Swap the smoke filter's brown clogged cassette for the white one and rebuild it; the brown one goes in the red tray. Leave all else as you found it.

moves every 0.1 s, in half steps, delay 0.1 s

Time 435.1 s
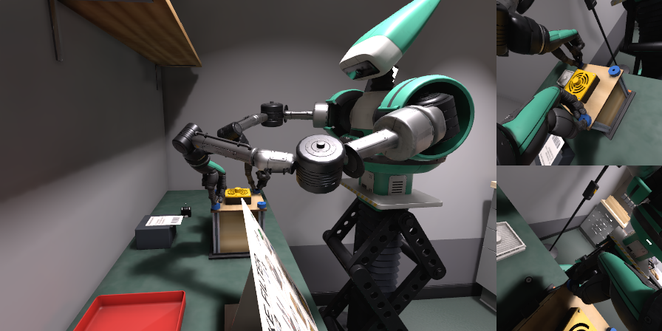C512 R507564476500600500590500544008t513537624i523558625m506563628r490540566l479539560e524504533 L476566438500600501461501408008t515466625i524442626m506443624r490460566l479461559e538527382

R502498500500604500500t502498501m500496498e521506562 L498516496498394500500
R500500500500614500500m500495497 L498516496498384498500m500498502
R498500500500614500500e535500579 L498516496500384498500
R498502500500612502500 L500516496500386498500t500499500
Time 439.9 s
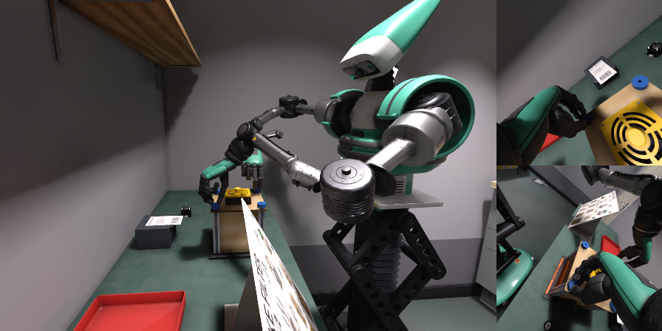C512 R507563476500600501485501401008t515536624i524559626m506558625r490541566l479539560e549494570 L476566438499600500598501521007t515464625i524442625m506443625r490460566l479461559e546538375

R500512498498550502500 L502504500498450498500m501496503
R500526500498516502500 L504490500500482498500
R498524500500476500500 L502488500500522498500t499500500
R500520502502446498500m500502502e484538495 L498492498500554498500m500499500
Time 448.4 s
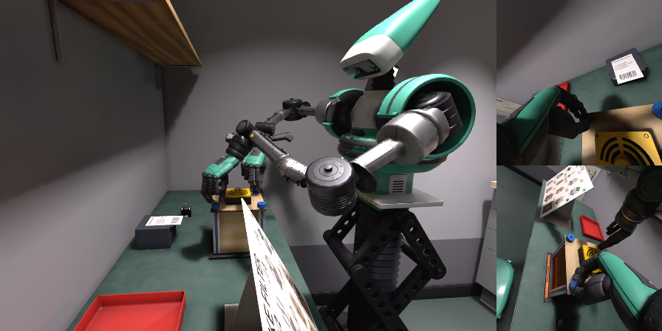C512 R507565476498600500464499407007t516535624i523558625m506556623r490541566l479539560e551500572 L477564438500600500591500542015t519471626i524441626m506441626r490460566l479461559e544537378

R500528502500416496500e468532475 L494500497500582500500t496494498
R500526502500402496500t499501500m500504503 L494502497502596500500
R498526502498392496500t498501500m500506504 L496502500502608500500e527486438
R498526500499386494500t498502500 L496498500504612500500
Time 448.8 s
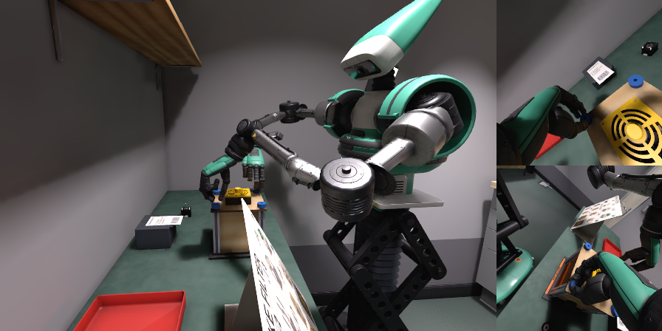C512 R507565476498600500525501403007t516534624i523558625m506555623r490541566l479539560e543504565 L477564438501600499598499481009t515465624i524441626m506442626r490460566l479461559e549536366

R498526500499384494500m501507505e435522420 L494498497504614500500
R496524498498382496500m501508505e437512410 L492498495504614500500
R496524496498382496500m501509505e442506403 L494500497504616500500
R499524494501382494500t497503499m500510505e450500401 L496498500504616500500
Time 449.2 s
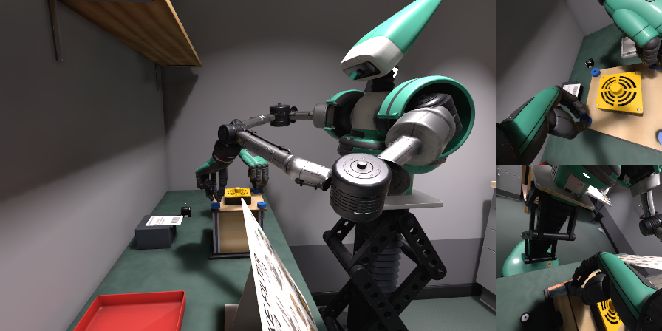C512 R507565477498600500588501452007t517534625i523558625m506555623r490541566l479539560e530505549 L477564438500600499553499415009t515465624i524441626m506442626r490460566l479461559e548532366

R501524494501382494500m500511505e460498406 L498500500502616500500
R501524494500382496500t495504499e471502419 L498500498502616500500
R503518492500400496500m500512506e481510440 L498504500502598500500
R505502492500444496500t494503499 L500520500500556498500
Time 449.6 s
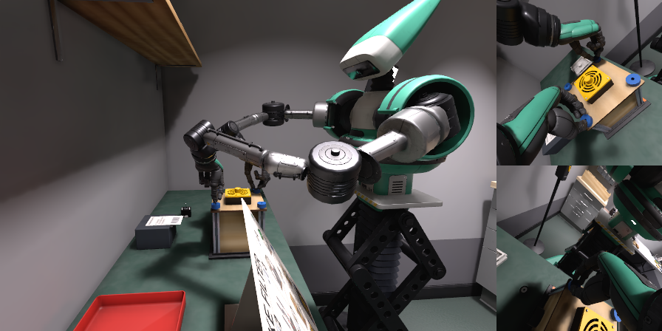C512 R506565477499600499592501539007t517535624i523558625m506556624r490541566l479539560e524504534 L476564438499600500467500406009t515465624i524441626m506442626r490460566l479461559e538526381

R507494493500498496500m500512506 L500526498498502498500
R506494495502554498500t495503499 L500518496498442500500
R502500498502594500500t501499501m501504502e516508550 L500518496498402500500
R498502500502612502500t503498501m500494497 L500518496500386498500
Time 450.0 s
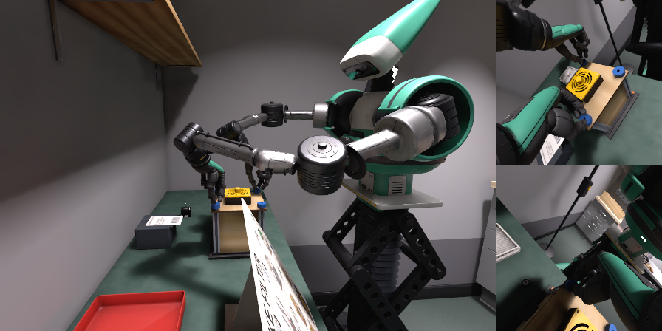C512 R508564476500600500598500521010t512538624i523558625m506568629r490541566l479539560e526505538 L476566438499600500485500401007t514464624i524441626m506442625r490460566l479461559e542530374

R498502502500616502500m500491496e537502585 L500518498500384498500
R500500502498614500500t502499500 L502518498500384498500t502502501
R500500500498612500500 L502518500500386498500
R498500500500610502500e557492581 L502518500502388500500t502503501
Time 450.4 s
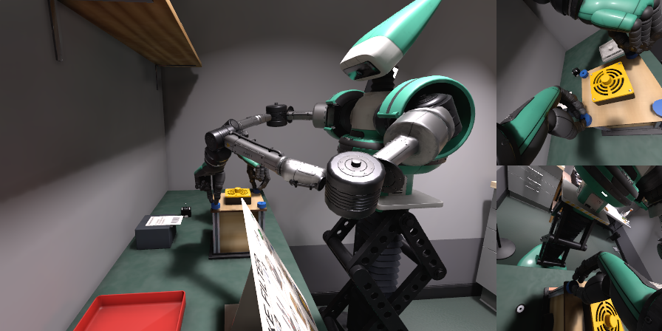C512 R508564476500600500582500443008t515535624i523558625m506559626r490541566l479539560e534506555 L476566438500600499562499422007t514463624i524441626m506442625r490460566l479461559e550533363

R498500500500610502500 L502518500502390500500
R498500500500614502500 L502518502500388500500
R498502500500612502500e561484559 L502518502500386500500t503504502
R498502502500602502500 L502518502500396500500
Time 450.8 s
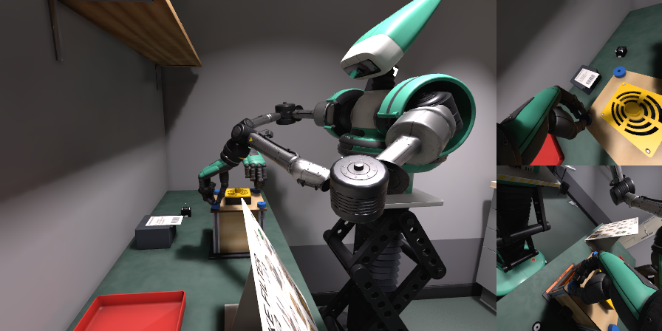C512 R508564476500600501516501401008t515535624i523558625m506558625r490541566l479539560e546503569 L476565438500600500599500489007t514463624i524441626m506442625r490460566l479461559e548536369

R496502502500590502500 L502518502500410500500
R496506500498572502500e523488518 L500512504498428498500
R496520500498540502500 L500498504498458498500t504506502
R498530500500502500500 L500488504500496500500
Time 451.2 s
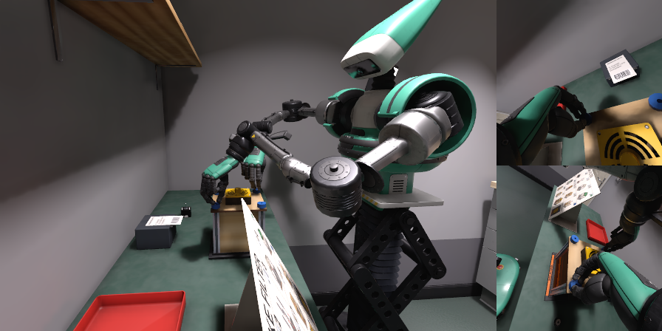C512 R508564476500600500460499408008t515535624i523558625m506557624r490541566l479539560e551500573 L476565438501600500589499546006t514462624i524441626m506442625r490460566l479461559e543538381

R500528504502460498500 L498486502500538502500t501502500m501499500
R499528506502432496500 L496494500500566502500t498498499
R500528504500414496500t499501500m500503503e472534480 L494502497500584500500m500500499
R500526504498402496500m500504503e457540462 L494502497502596500500t498498499m499501500
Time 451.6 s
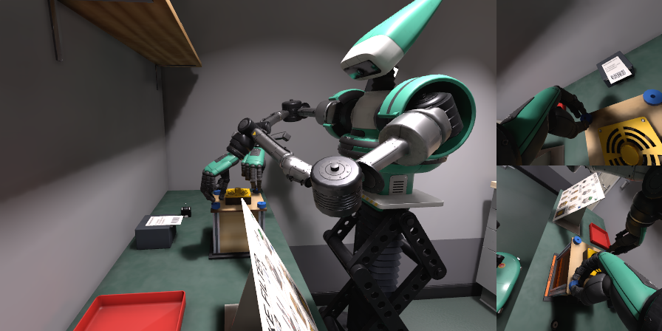C512 R507564476499600500489500401008t516534624i523558625m506556623r490541566l479539560e548503570 L477563438500600499599500517010t516466625i524441626m507441625r490460566l479461559e547537372

R498526502498390496500t498502500m500505504e442532445 L494500499502606500500
R498526502498384496500e434524428 L496498500502612500500
R496526500499382494500t498503500m501506505e435522420 L494500497504614500500
R496526498499382494500m501507505e437518410 L492498497504616500500
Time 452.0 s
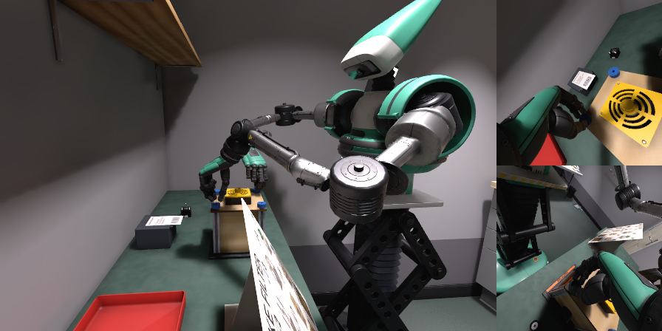C512 R508565477498600500561501421008t516534625i523558625m506555623r490541566l479539560e536506558 L477564439501600498583498444008t515465624i524441626m506442625r490460566l479461559e550533363

R496524496499382494500t497504499m501508505e442510403 L494500497504616500500
R496524496498382496500t496504499m500510505e452498406 L494496499504616500500
R499524494498382496500e460496408 L496500500502614498500
R501524492500382496500t495504499m500511505e467494413 L498500500502616500500
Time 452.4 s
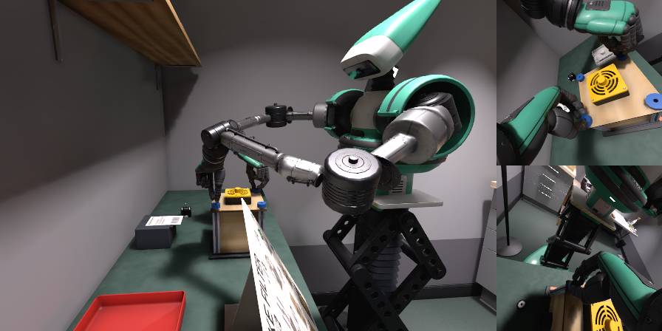C512 R507565477498600499600502502007t517535625i523558625m506555624r490541566l479539560e527505540 L476564438500600499504499400008t515465624i524441626m506442625r490460566l479461559e543530372

R501518490501400494500t494504499m500511506e480480432 L498504500502598500500
R503502490501442494500m500511506e489478459 L498518500502556500500
R507494493500496496500t493503499m501511506e499486492 L500526498500502500500
R508496495500554498500m501511505e506504525 L500520496498442500500
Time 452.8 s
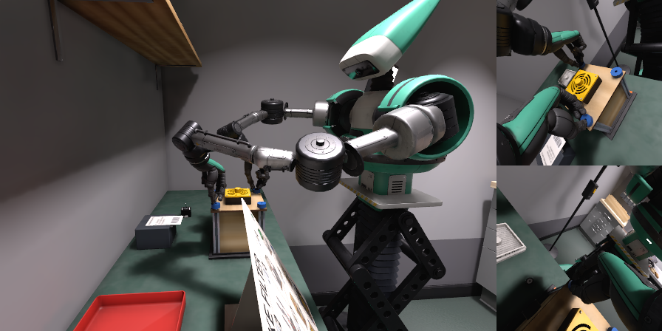C512 R506564476500600500589500545006t513537624i523558625m506558626r490541566l479539560e524500532 L476565439500600501460501408008t515464624i524441626m506442625r490460566l479461559e538526382

R504498498500594500500t502499500e515510554 L502518496498402498500
R500500500500612500500t504498501m500496498 L502518498500386498500t501502501
R498500500500614500500m499492496 L500516498500384498500t502503501m501499500
R500502500500612500500t502498500m499492496 L500516500502386498500t503503502
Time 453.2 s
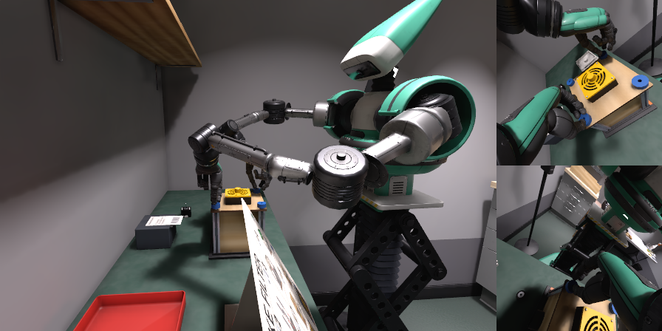C512 R507564476500600501598501480010t514536624i523558625m507564628r490541566l479539560e529503546 L476565438499600499526499403006t513463623i524441626m506442625r490460566l479461559e547532366

R500500498498612502500 L502516500502388498500
R500500500498610502500e559494585 L504518502502388498500t504504502
R500500500498610502500 L504518502500388500500
R498500502498610502500e562482568 L502518504500388500500t505505501
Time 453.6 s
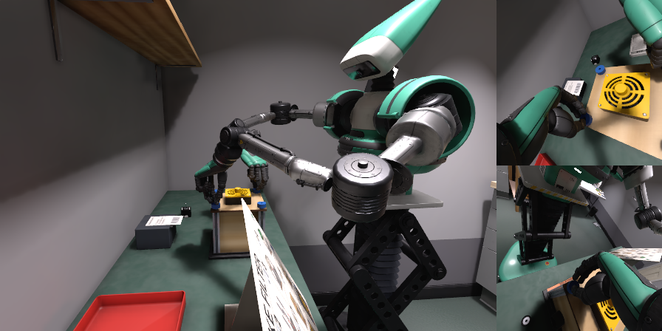C512 R508564476500600501554501416008t515535624i523558625m506559626r490541566l479539560e540502562 L476565438500600500587499451006t513462624i524441626m507441625r490460566l479461559e550533364

R498502502498608502500 L502518504500390500500t505506501
R496500500500598502500 L502518504500402500500
R496500500500588502500 L502516504500412500500t505506502
R496504500498574502500e525482518 L500512504500424500500t505507502m499500501
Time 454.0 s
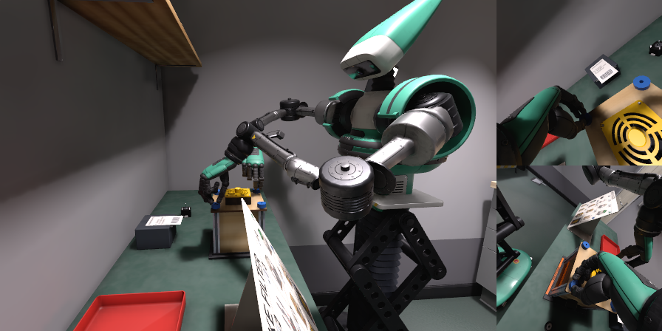C512 R507564476500600501484501401008t515535624i523558625m506558625r490541566l479539560e550498572 L476565438500600500597500522006t514463623i524441626m507441625r490460566l479461559e545537375

R498516500498544502500 L500500504498454500500t506507502
R500528500500510500500 L500488504498490502500
R500528502502470496500 L500486502500530502500t500501500
R502528504502438496500m501502502e477512486 L498492500500560500500t496497500
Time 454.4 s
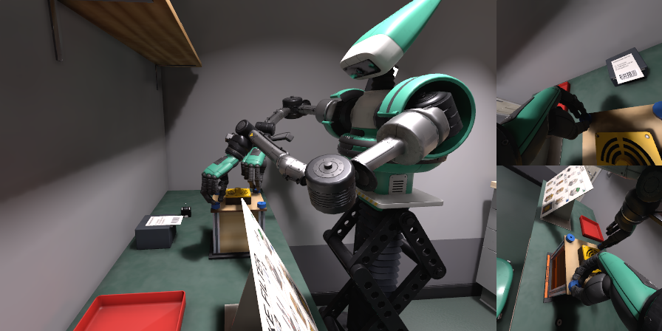C512 R507564475498600499461499408008t516534624i523558625m506557623r490541566l479539560e550497572 L477564438500600500590500544013t519469625i524441626m506441626r490460566l479461559e544536378

R502528504500422496500t499502500m501502503e470516477 L494500497500576500500t496496499
R500526504501406494500e459524466 L494502499502590500500
R500526502499394494500m501504504e442530447 L496502500502604500500
R500526502499386494500t498503500e437530436 L496498500502612500500
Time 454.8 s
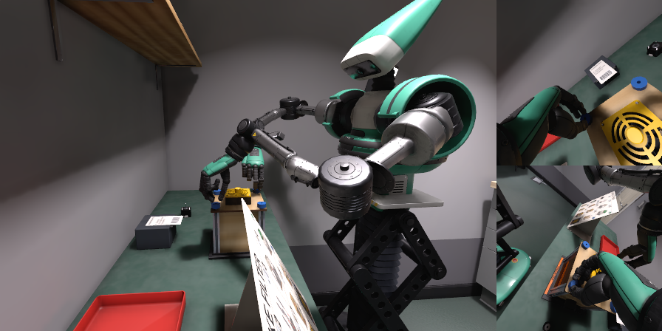C512 R507564476498600501519501402008t517534624i523558625m506556623r490541566l479539560e543500565 L477564438501600499599499487009t515465624i524441626m506441626r490460566l479461559e549535366

R500526502499384494500t497504500e434524422 L494498499504614500500
R500526500499382494500m500507505e437520414 L494500499504614500500
R498524500499382494500t496504499e442514407 L492494499504614500500
R498524498499382494500t496505499m500508505e450514405 L496500500502616500500
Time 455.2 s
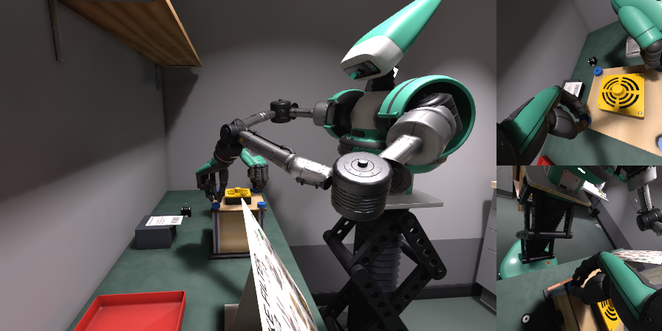C512 R507565476498600500584502446008t517534625i523558625m506555623r490541566l479539560e531502550 L477564438500600498558499419009t515465624i524441626m506441626r490460566l479461559e548532365

R498524496501382494500t495505499m501509505e458510406 L496498500504616500500
R501524494501382494500m501510506e467506413 L496500500504616498500
R501524492501390494500t494505499e476504426 L498500500502608498500
R503524492501428494500m500510506 L500496502502570500500
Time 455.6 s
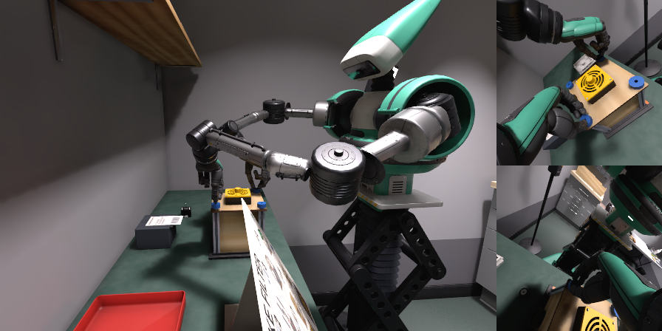C512 R507565477499600500597501526007t517535625i523558625m506556624r490541566l479539560e524501534 L476564438500600500479500402009t515465624i524441626m506441626r490460566l479461559e538526380

R505524492500470496500m500511506 L500498500500528500500
Rt493504498
Rm500511506
Rt492504497
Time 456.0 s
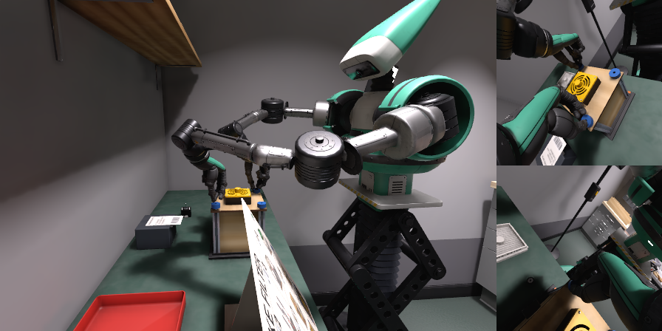C512 R506565477499600500589501546007t517535625i523558625m506556624r490541566l479539560e524501532 L476563438500600500459500409009t515465624i524441626m506441626r490460566l479461559e537525383

Rt492504498m500512507
Rm501513507
Rt492505498 L496502496
Rt491505498m501514507
hold
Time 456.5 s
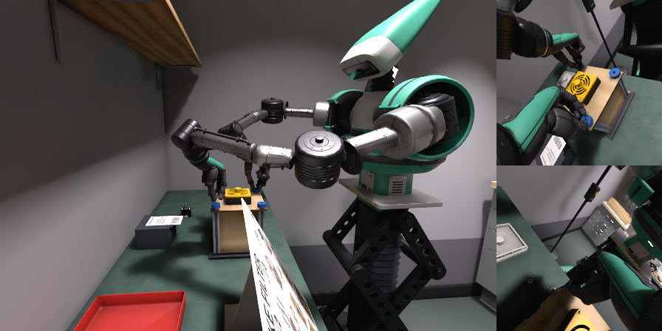C512 R506565477499600500589501546008t516535625i523558625m506556624r490541566l479539560e524501532 L476564438500600500459500409009t515465624i524441626m506441626r490460566l479461559e537525383

Rm501515508
R507524493
R507516493t491506498m500515508 L498508498
R507500493t494506498m500516508 L498524498
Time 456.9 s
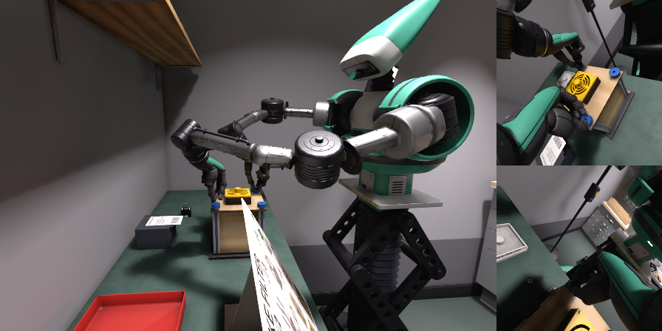C512 R507565477499600500589500546006t509535624i523558625m506556624r490541566l479539560e524501532 L476564438500600500459500409009t515465624i524441626m506441626r490460566l479461559e537525384

R507494493500524498500t499505498m500517507 L498528500500474500500
R506498497500568500500t504500500m501516505e509506535 L500518498498430500500
R502500500500600500500t507496502m500499499e519504560 L498516496498398500500m501498501
R498500500500612500500m500490496 L498516496500386498500t500499500
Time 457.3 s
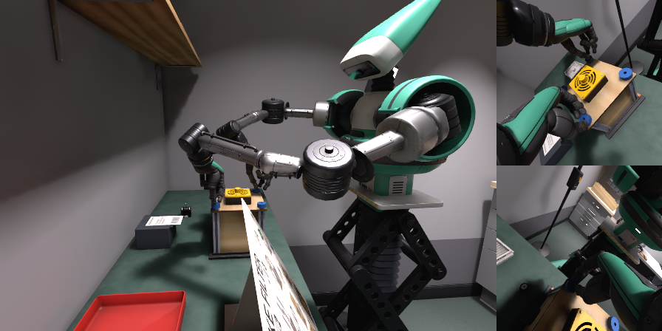C512 R508564476500600501600500507011t511539623i523558625m507571631r490541566l479539560e526501538 L476566438499600499500499400008t515465624i524442625m506443624r490460566l479461559e543530373

R498500498498614500500t504497501m500488495e535500581 L498516496500384498500m501498502
R500500498498612502500m500492495 L500516496500386498500
R500498500498610502500 L500516496500388498500t500499500
R500498500498610500500m500498499e557494581 L500516498500390498500
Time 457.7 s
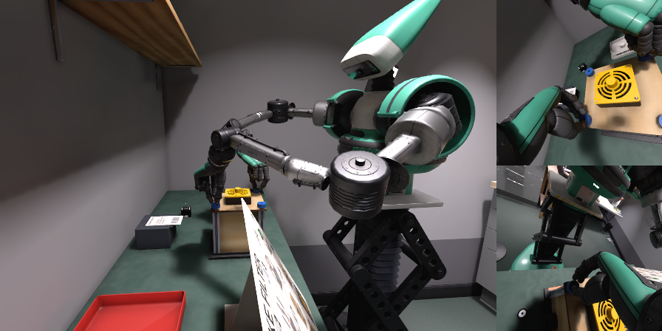C512 R508564476499600501574501432008t514536624i523558625m507559625r490541566l479539560e534501555 L476566438500600500572500431008t515465624i524442625m507442624r490460566l479461559e551532362

R498500500498610500500 L500516498500390498500m500498503e498522518
R498500498500610502500 L502516498500388498500t501498500m500497503
R498500498500606502500e558472551 L502516498500392498500
R498500500500594502500 L502516500498406498500
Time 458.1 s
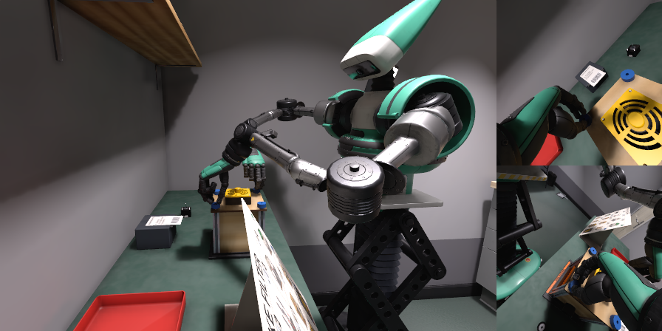C512 R507564476500600501504501400007t515536624i523558625m507558625r490541566l479539560e546497568 L476565438499600501600501502008t514465625i524442625m506442625r490460566l479461559e548536369

R498500500500582502500 L500516500498418498500m500497503
R498502498500568502500 L500514500498430496500
R498516498498542502500 L502500500500458496500t502498499m500496503
R498528500498508500500m499501500 L502488502500490498500e493488507
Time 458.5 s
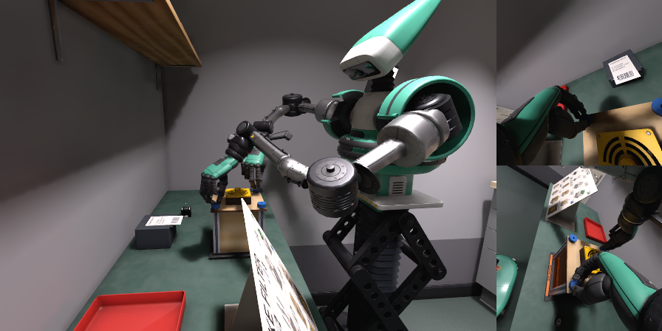C512 R507564476499600499459499409007t515535624i523558625m507557624r490541566l479539560e551494572 L476565438500600500588500547008t515464625i524442625m506442626r490460566l479461559e543538380

R500530502500470498500m499502501e490524497 L500488500500528500500t501500500
R500528504502440496500m500503503e481542492 L496494498500558500500t499501500m500501499
R500526504502424496500e475558486 L494502497500574498500m500502498e515500465
R498526502500408496500e462558473 L494504499500592498500m500502498e529496438
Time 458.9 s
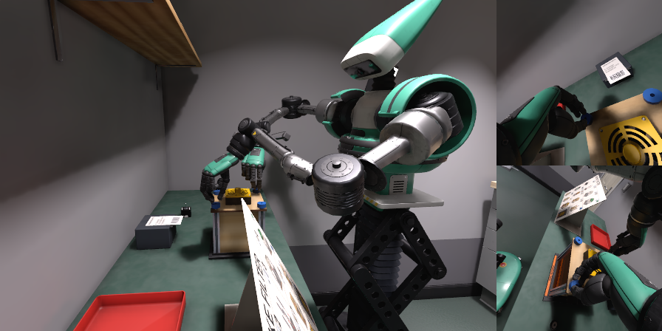C512 R507564476498600501491500400008t515534624i523558625m506556623r490541566l479539560e548500570 L477563438500600499599500515008t515464624i524442625m506440626r490460566l479461559e546536373

R498526502499392494500t500502500m500505504 L494500499502606500500
R498526502499384494500t499503500 L496500496502614500500
R498524500499382494500m500507505e433524420 L494500497504616500500
R496524498499384494500e437516414 L494500497504614500500
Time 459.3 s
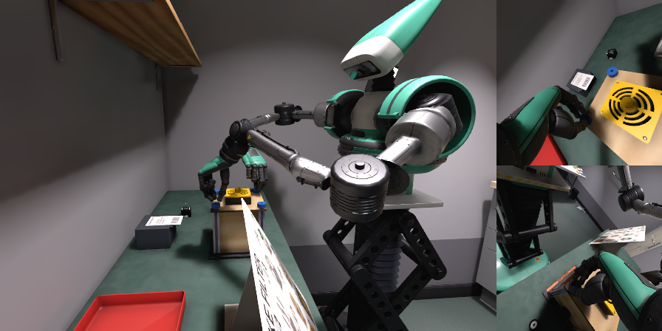C512 R508564476498600501564502423008t516534625i523558625m506555623r490541566l479539560e537505559 L477564438501600498580499440008t515464624i524442625m506441625r490460566l479461559e550533363

R496524498499386494500t498504500m501508506e443512411 L492498497504610500500
R498524496499384494500m501509506e451504410 L494500498502612500500
R499524494499382494500m501510506e456498404 L496500500502614500500
R499524494501382494500t496505499m501511506e465496411 L496498500502616498500
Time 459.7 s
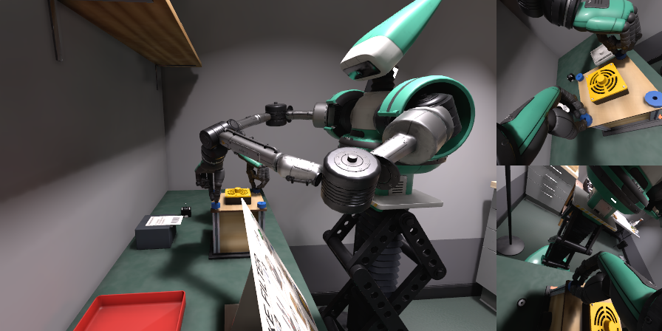C512 R507564477498600500600502494007t518534625i523558625m506555624r490541566l479539560e527504542 L476564438499600499512499401008t515464624i524442625m506441625r490460566l479461559e544530370

R501522492501388494500m501512506e476508428 L498500500502610498500
R503510492501424494500t495504498m501513506e486512455 L500514500502574500500
R505496492501472494500t494504498 L500526500500526500500
R507494493500534496500m500513505 L498524496498464500500
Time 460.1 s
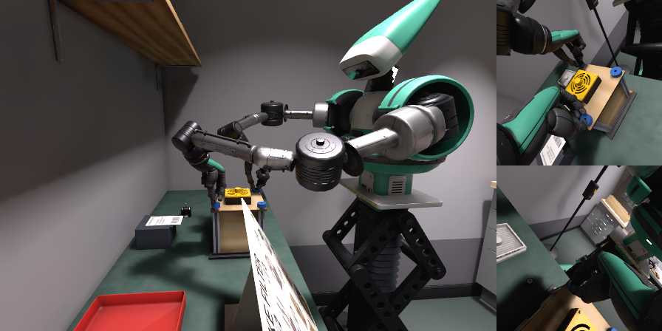C512 R506564477500600500589500545007t515536624i523558625m507558626r490541566l479539560e524504533 L476566438500600501460501408009t515465624i524442625m506442624r490460566l479461559e537526383

R506498495500582500500t498502499m500511504e513506541 L498516496498414498500
R502500498500608500500t502498501m499498499 L498516496498388498500
R500500500500614500500t503497501m500492497 L498516496498384498500m500500502
R500500500498614500500m500491496e541504586 L500516496500384498500t502499500
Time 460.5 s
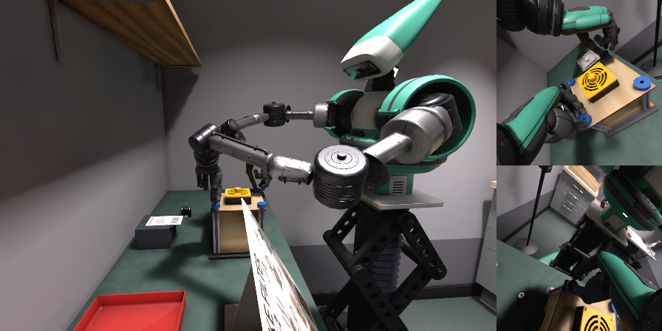C512 R508564476499600501598501478009t514537624i523558625m506564628r490541566l479539560e528506544 L476566438499600500528500404008t514465624i524442625m506442624r490460566l479461559e546532368

R500500498498612500500 L500516496500386498500e537520461
R500500498498610500500 L502516496500388498500e523524486
R498500498498610500500 L502516498500390498500t501498500m500498502
R498500500498612502500e566488576 L502516498500388498500
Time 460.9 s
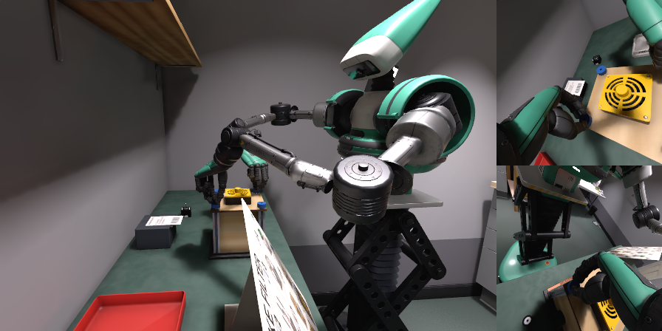C512 R507564476500600501553501415009t514535624i523558625m507560626r490541566l479539560e539505561 L476565438499600500588501453008t515466624i524442625m506443624r490460566l479461559e551535364

R498500500498614502500m499497499 L502516500498384498500t501498500m500498503
R500500500498606502500 L502516500498392498500
R498500502498594502500 L502516502500404498500m500497503
R496502502500582502500m500495498e526484520 L502516502500416498500
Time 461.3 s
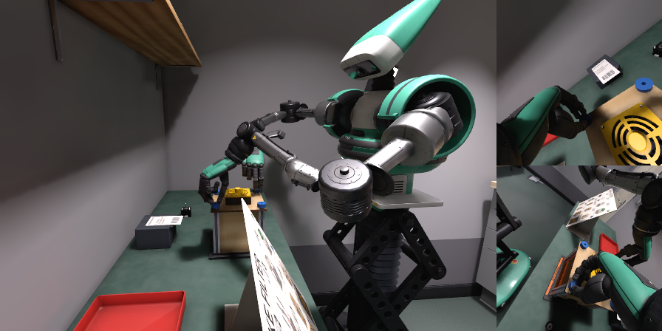C512 R508564476500600500480500402010t515535624i523558625m506562627r490541566l479539560e550501572 L476565438499600500597501526008t515466625i524442625m506443625r490460566l479461559e546538375

R496514500500554500500m500494497 L502504502500446498500
R498528502498520500500m500493497 L500490502500480498500m500496503
R500530504500476498500m500493497 L498488502500522498500
R501528506502442496500 L496492500500558500500t500501500m500499500e516488451
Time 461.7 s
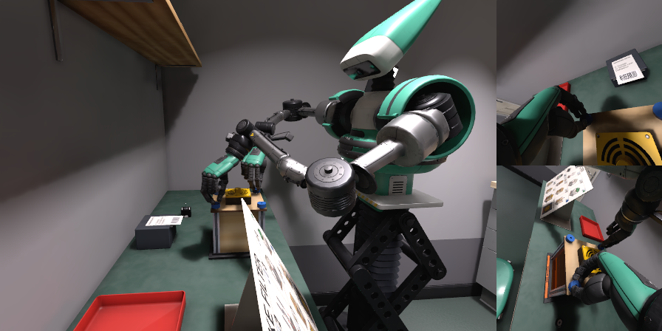C512 R507564475498600499465499406010t515534625i523558625m506560625r490541566l479539560e551500573 L476564438500600500591500541008t516464625i524442625m506439628r490460566l479461559e544538380

R501528506502422496500e474528480 L496498498500578500500m500502498e527496440
R502526504500406496500m499493498 L496500500502590500500
R501526506499394494500t499503500m499493499 L496502502502602500500
R500526504499386494500t499504499 L496500502502610500500
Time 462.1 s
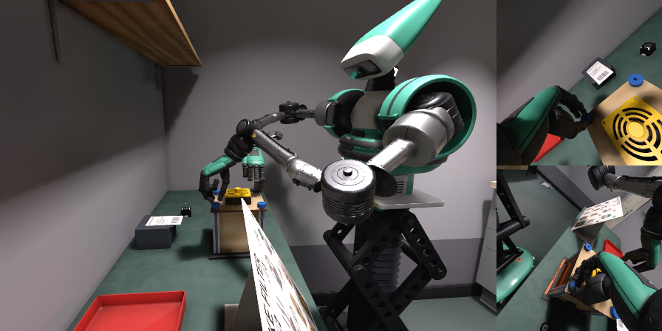C512 R508564476498600501526501404011t516533625i523558625m506559625r490541566l479539560e544505566 L477564438501600499598499479009t515465625i524442625m506441626r490460566l479461559e549537368

R498526504499384494500m500493499e436522426 L496498500502614500500
R496524502499382494500t498505499e435516412 L494498497504614500500
R494524501499382494500t498507499e443512411 L494500497504616500500
R494524499499382494500e448502403 L492498499504616500500
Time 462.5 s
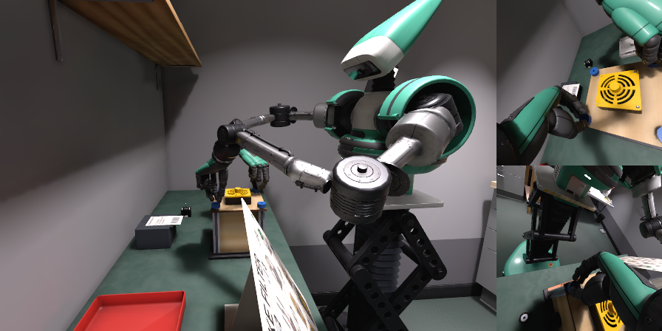C512 R508564476499600500589501454011t517532625i523558625m507558625r490541566l479539560e531506551 L477563438500600498551499414009t515465625i524442625m506441626r490460566l479461559e549534365

R494524498498382496500t496508498e458498408 L494502501502616498500
R496524496498382496500t496508498e465498413 L494498501502614500500
R497522494501388494500t495508498e476510428 L498502502502610500500
R499508492501424494500t494509498 L498514500502574498500
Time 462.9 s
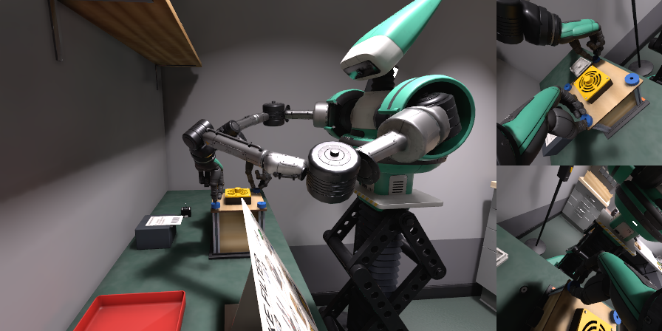C512 R507564477498600500594502534010t518533625i523558625m507559625r490541566l479539560e525504535 L476564438499600500472500404009t515465625i524442625m506441626r490460566l479461559e539528380

R501496492500472496500t494509497 L496526498500526498500
R503494492498534498500m499492498 L498526496498464500500
R505496492498582498500t495508497e513508541 L500518496498416500500t499500500
R500498496498608500500t501499500e523506564 L500518496498390498500
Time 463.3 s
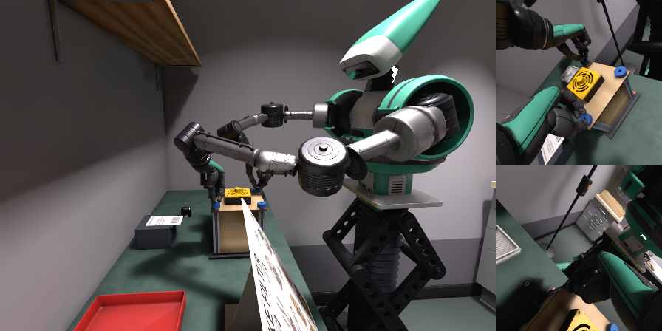C512 R508564476499600500598501519000t512541622i523558625m506555625r490541566l479539560e525505537 L476565438499600500487500401008t515465624i524442625m506442624r490460566l479461559e541530377

R498500498500614500500t503495501m500500499 L498516496498382498500
R498500498498614500500t503495502m500504501 L500516496500384498500
R500500498498612500500m500505501e547500584 L500516496500388498500
R500498498498612500500t501498501 L502516496500386498500
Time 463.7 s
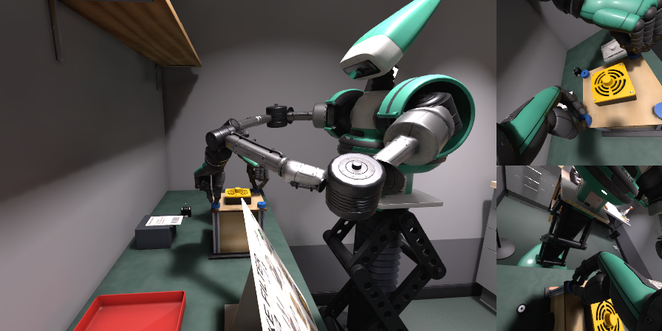C512 R507564476499600501581502442006t514536624i523558625m506556625r490541566l479539560e533506553 L476565438500600500563500422008t515465624i524442625m506442624r490460566l479461559e550534364

R500498498498614500500m500502500 L502516496500384498500
R500500500498616502500e569488580 L502516498500384498500m501499502
R498500500498616502500 L502516500498384498500
R498500500498606502500 L502516500498392498500i500499500
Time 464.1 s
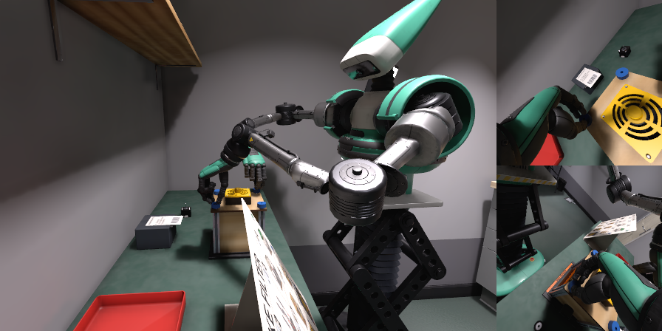C512 R507564476499600501512501401008t515535625i523558625m506558625r490541566l479539560e546504568 L476565438500600500600500493008t515465624i524442625m507442624r490460566l479461559e549537369

R498500500498596502500e541480534 L502516502498404498500t501499500e470508566
R498498498498580502500m501500501 L502516502500418498500m500499503e475504562
R498498498498548500500 L502516502500450500500
R498500498500518500500 Lt502498499
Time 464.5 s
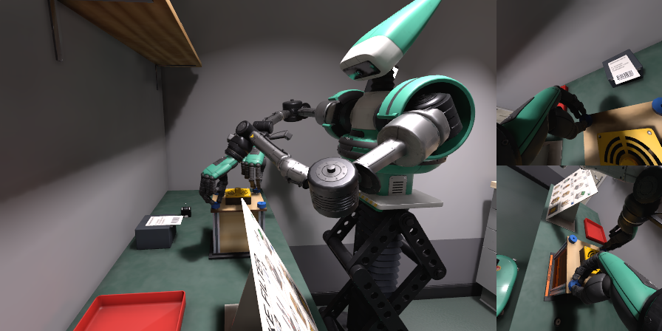C512 R508563476500600500459500409008t515535625i523558625m507558626r490541566l479539560e552501573 L476565437499600500588501547009t514466625i524441625m507443625r490460566l479461559e543538380

Lt502497499m500497503
Rm499500500
hold
R498504502 L504514504t502496499m500496503
R498518502 L502500504
